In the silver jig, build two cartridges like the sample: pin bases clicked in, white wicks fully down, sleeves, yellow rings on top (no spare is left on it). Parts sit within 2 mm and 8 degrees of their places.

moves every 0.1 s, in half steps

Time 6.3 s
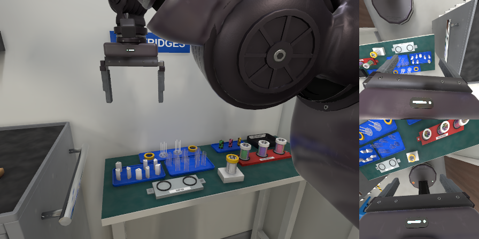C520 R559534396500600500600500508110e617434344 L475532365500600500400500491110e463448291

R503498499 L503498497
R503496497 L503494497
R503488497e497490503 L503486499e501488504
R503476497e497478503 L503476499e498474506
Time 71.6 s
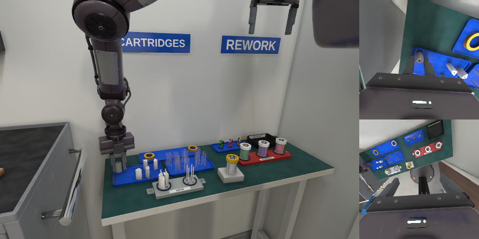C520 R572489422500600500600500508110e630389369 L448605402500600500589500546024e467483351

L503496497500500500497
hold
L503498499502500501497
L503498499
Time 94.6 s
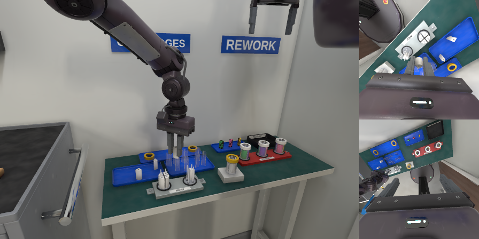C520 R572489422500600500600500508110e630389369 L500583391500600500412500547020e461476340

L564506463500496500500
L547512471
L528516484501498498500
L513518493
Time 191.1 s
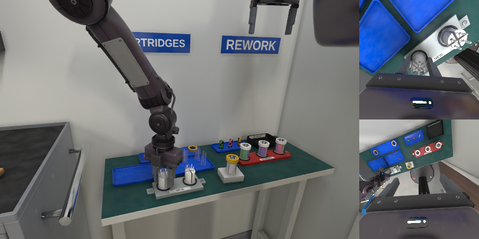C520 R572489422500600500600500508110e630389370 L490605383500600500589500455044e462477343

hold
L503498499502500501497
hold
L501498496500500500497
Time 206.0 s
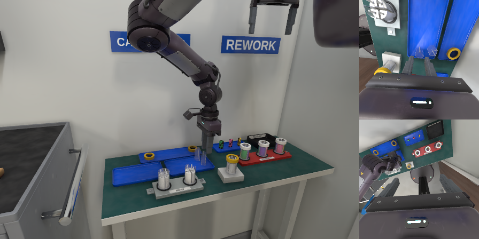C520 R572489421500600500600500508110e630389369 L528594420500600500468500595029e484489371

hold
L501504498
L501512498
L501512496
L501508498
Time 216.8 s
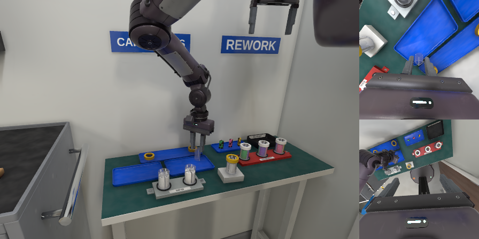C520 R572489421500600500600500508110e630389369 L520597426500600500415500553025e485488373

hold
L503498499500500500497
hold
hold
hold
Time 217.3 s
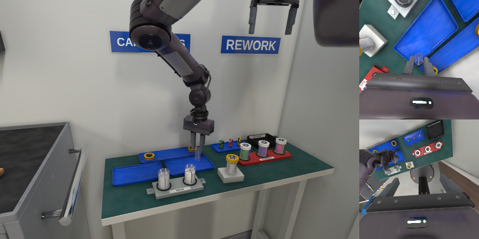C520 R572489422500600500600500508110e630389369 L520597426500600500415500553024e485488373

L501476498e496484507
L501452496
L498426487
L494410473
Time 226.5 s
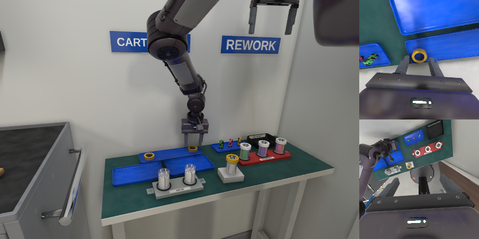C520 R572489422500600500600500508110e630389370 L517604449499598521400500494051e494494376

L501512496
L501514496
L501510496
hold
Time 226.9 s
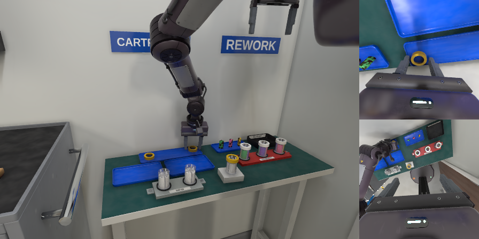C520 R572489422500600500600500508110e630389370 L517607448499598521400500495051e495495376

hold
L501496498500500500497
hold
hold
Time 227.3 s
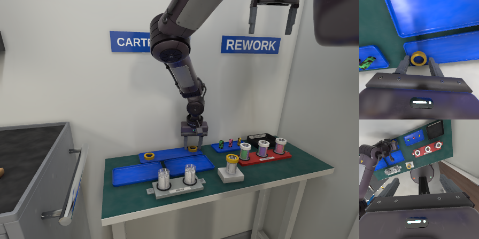C520 R572489421500600500600500508110e630389369 L517607448499598521400500495051e495495376

L503498497
L503498497500500500496
L503498497500500500497
hold
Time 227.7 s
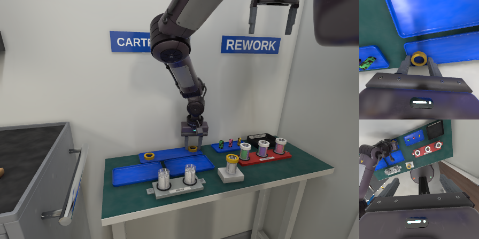C520 R572489422500600500600500508110e630389370 L517607448499598521400500495045e495495376

L501498498500500500497
hold
L501496498500500500497
hold
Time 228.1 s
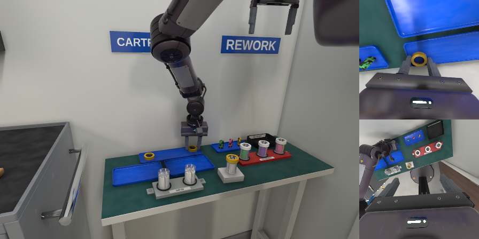C520 R572489422500600500600500508110e630389370 L517607448499598520400500495041e496495376

hold
L503498497
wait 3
L501478496
L501456496
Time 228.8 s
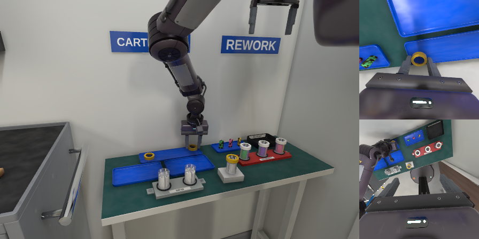C520 R572489422500600500600500508110e630389369 L517604448499598521400500495041e494495376

L500434492
L500418481e453464489
L498420460e443462476
L496436432e439470460
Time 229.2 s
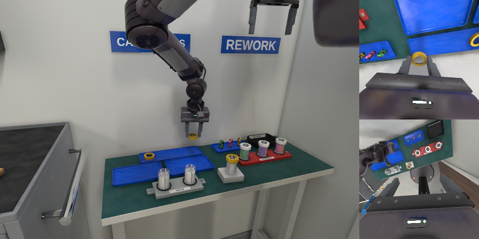C520 R572489422500600500600500508110e630389369 L516588442499598521400500495041e483487371

L494462412e445480449
L493484403e450484445
L492496399
L493500401
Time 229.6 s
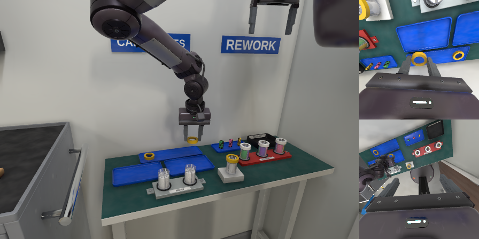C520 R572489421500600500600500508110e630389369 L514584421499598521400500494041e470483358

L493500401
L493500401
L492500405
L492500412
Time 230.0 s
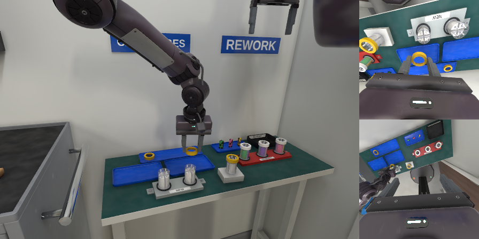C520 R572489421500600500600500508110e630389369 L512585400499598521400500494041e463478345

L494506425
L496512444
L499516468
L502518488
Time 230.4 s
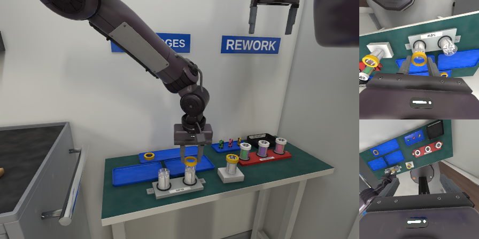C520 R572489421500600500600500508110e630389370 L511588389499598520400500495041e460476338

hold
L503502499
hold
hold
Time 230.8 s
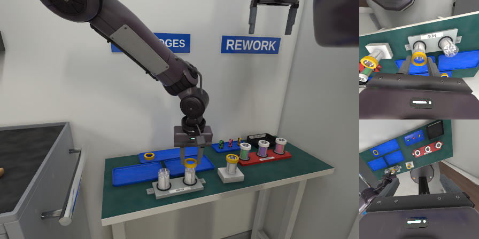C520 R572489422500600500600500508110e630389370 L511589390499598520400500494041e461477338

hold
hold
hold
L503500499
L503502499
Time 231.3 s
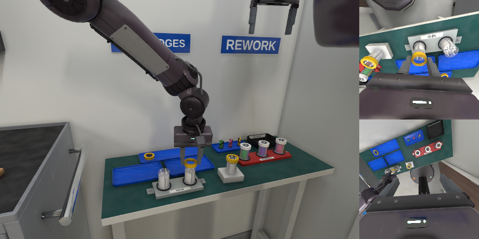C520 R572489422500600500600500508110e630389370 L511589390499598520400500494041e461477338

L501504496
L501506496e501498509
L503506499
L502506501
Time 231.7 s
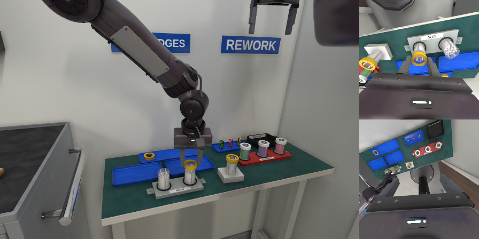C520 R572489421500600500600500508110e630389370 L511591390499598520400500494041e461477339

L503508499
L503508499
L501508498
L501508498
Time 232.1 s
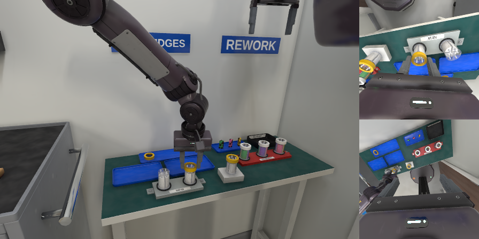C520 R572489422500600500600500508110e630389370 L511593390499598520400500494041e461478339

L503506497
hold
hold
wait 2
L503498499500500500510
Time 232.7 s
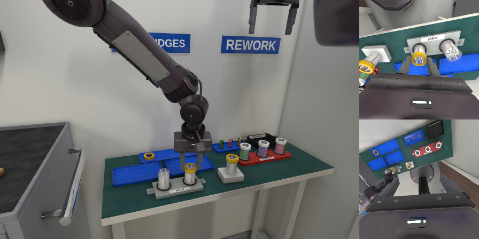C520 R572489422500600500600500508110e630389370 L511593389499598520400500494041e462478340

hold
hold
hold
hold
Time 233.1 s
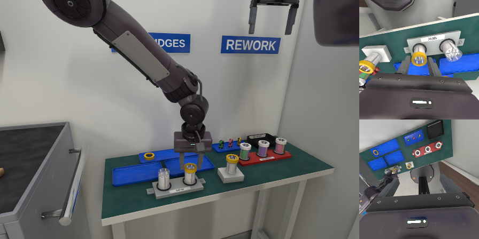C520 R572489422500600500600500508110e630389370 L511593389499598520400500494052e462478340

hold
hold
hold
L500480500
L494462505
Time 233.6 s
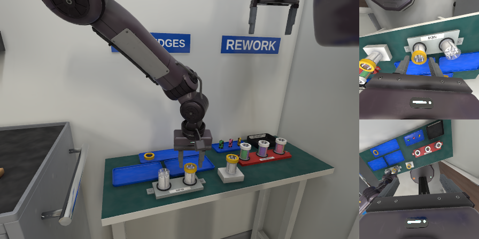C520 R572489422500600500600500508110e630389370 L511590390499598520400500495051e461477339

L473464527
L452476548
L437488562
L433496565
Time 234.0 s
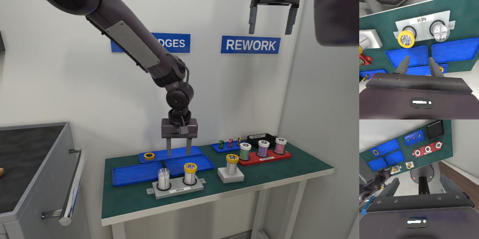C520 R572489421500600500600500508110e630389370 L499586401499598520400500494051e460474339

L435498568
L433498567
L433498565
L435500566
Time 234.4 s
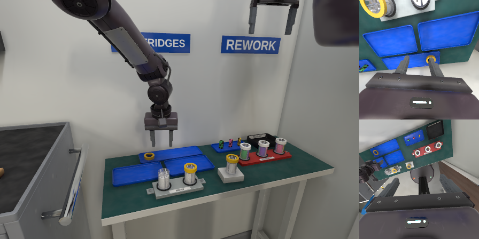C520 R572489422500600500600500508110e630389370 L484587416500598520400501495051e461475344

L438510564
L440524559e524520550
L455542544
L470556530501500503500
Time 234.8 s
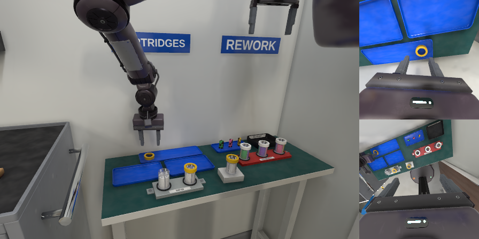C520 R572489422500600500600500508110e630389369 L472594429500598520400501495051e466480353

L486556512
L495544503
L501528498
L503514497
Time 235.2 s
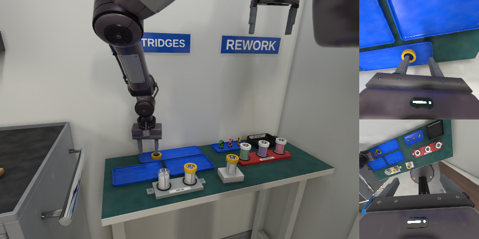C520 R572489421500600500600500508110e630389369 L470603430499598520400500495051e472486358

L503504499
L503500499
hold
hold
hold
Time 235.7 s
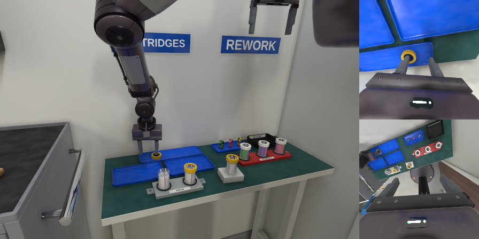C520 R572489422500600500600500508110e630389369 L470604430499598521400500495051e472487358

L511488499
L523482501
L532488504
L538498506
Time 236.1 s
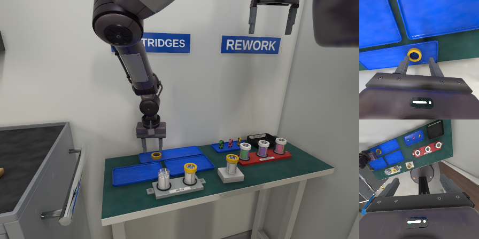C520 R572489421500600500600500508110e630389369 L475602431499598521400500494051e472486358

L528506505
L513510500
L503508497
hold
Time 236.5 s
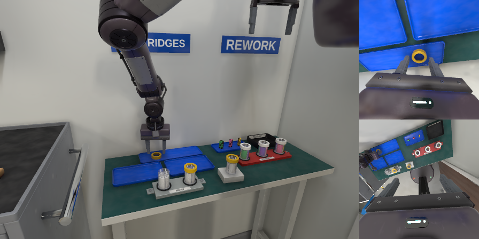C520 R572489422500600500600500508110e630389369 L478604432499598521400500495051e473488359

hold
hold
hold
L503504499
L503512499
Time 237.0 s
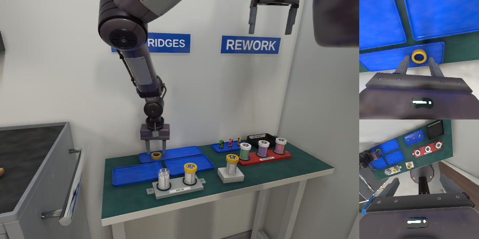C520 R572489421500600500600500508110e630389369 L478605432499598521400500494051e474488359

L501514496
L501508498
L503502499
hold
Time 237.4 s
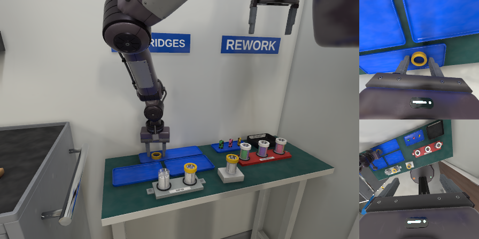C520 R572489422500600500600500508110e630389369 L478607431499598521400500494051e475489360

L501496498500500500497
L501496498500500500496
hold
hold
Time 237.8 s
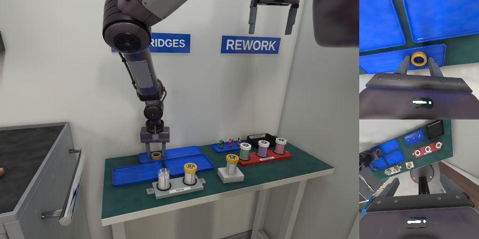C520 R572489421500600500600500508110e630389369 L478607431499598520400500495047e475489360

L503498499502500501497
hold
L503498497500500500497
hold
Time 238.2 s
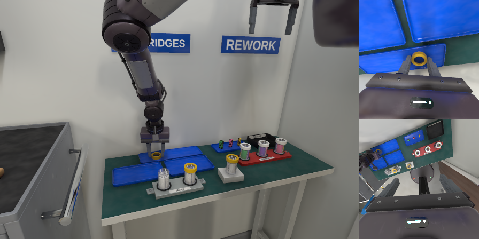C520 R572489421500600500600500508110e630389369 L478607431499598521400500494042e475489360

L503498499500500500497
hold
hold
L501498496500500500496
L501498496500500500508
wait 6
L503478499
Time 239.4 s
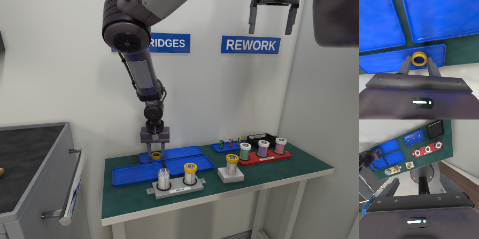C520 R572489422500600500600500508110e630389369 L478607431499598521400500495042e475489360

L503456497e482474497
L502430492
L507414479
L512420454
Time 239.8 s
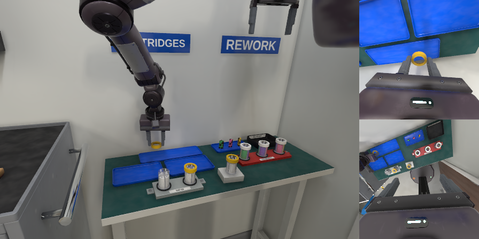C520 R572489422500600500600500508110e630389369 L479591428499598521400500494042e468481354

L518438430
L523464413
L526484405
L525496401
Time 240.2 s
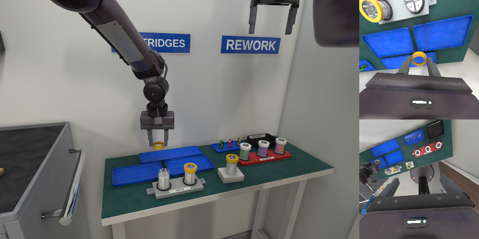C520 R572489421500600500600500508110e630389369 L483584409499598521400500494042e460473340

L525500401
L526500403
L524500411
L520506424
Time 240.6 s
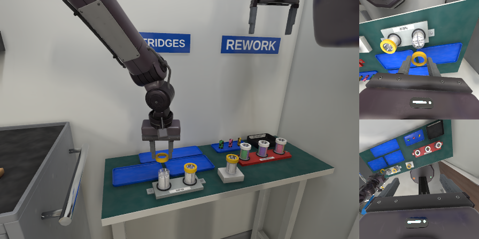C520 R572489421500600500600500508110e630389370 L488585389499598521400500494042e457466329

L516512442
L510516468
L504518487
hold
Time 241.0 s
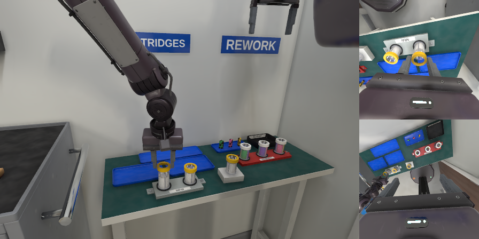C520 R572489422500600500600500508110e630389370 L490589383499598521400500494042e457465327

L503502499
hold
hold
hold
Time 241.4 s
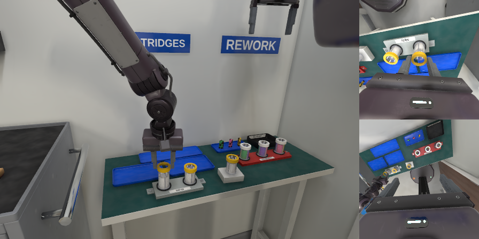C520 R572489421500600500600500508110e630389370 L490589383499598521400500494042e457466327

hold
hold
hold
L503502499
L503504497
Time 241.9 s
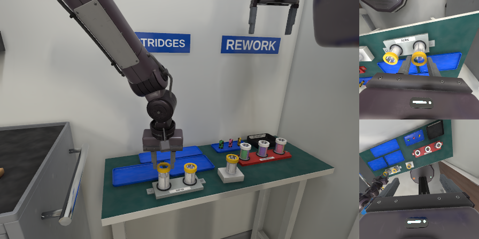C520 R572489422500600500600500508110e630389370 L490589383499598521400500494042e457466327

L501506496
L501506498
L503506499
L503506499
